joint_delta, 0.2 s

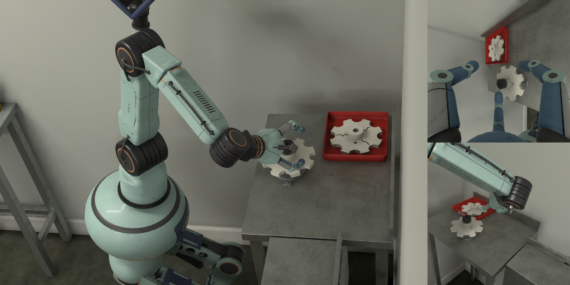R joints 36 -2 113 65 75 71, 427 -45 214, 48 66 -58, -44 -39 -81, 80, tips 0 -48 147, 42 24 146, -42 24 146. Torso joints 151. Camera 685 -1325 1425, -26 70 -66, 96 21 -16

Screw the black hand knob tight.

done
